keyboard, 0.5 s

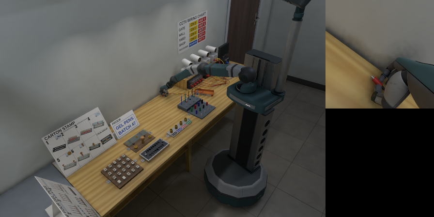R -69 1247 1894, -7 100 -6, -68 -1 74, 1, tips 18 34 106, 19 57 107, 7 44 67. Base. Camera 1243, -4 59 81, 100 6 0

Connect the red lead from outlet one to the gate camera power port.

> d38 r65 s4 k3 e6 j1 x1 thumb 0 4 -1 index 1 -4 -1 middle 0 1 -4
